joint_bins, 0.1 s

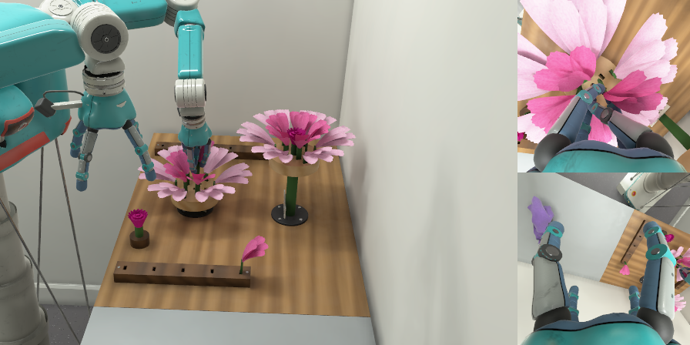R joints 106 44 -76 73 -71 100 143, 512 -152 447, 0 0 -100, 0 100 0, 126, tips 0 -73 123, 72 0 123, 0 72 123, -72 0 123. L joints 68 77 -92 120 74 -72 -22, 353 381 133, -3 19 -98, -11 98 19, 0, tips 0 -22 112, 7 0 126, 0 -26 131, -11 0 128. Torso joints 546. Base. Camera 1065 -817 946, -35 78 -52, 90 43 4

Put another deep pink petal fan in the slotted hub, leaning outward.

128 128 128 128 128 128 128 255 128 128 128 128 128 128 128 128 128 128 128 128 128 128 128 128 127 128 122 0 128 128 128 128 128 128 128 128 128 128 128 128 128 128 128 128
